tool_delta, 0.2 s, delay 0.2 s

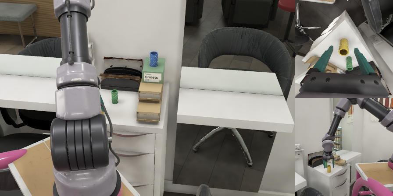R -206 819 1127, 21 97 15, -61 0 79, 70. Camera 875, 0 57 82, 100 -1 0

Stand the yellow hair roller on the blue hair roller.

R500500524500500500500
